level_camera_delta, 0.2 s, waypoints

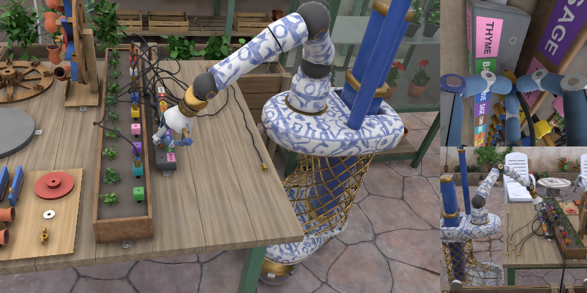R -117 742 919, -50 86 6, -86 -51 11, 9, tips 0 -11 131, 11 6 132, -12 6 133. Base. Camera 805, 6 63 77, 100 -9 0

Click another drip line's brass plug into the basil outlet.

R501503500500500499491t500506497i489494492m511495491
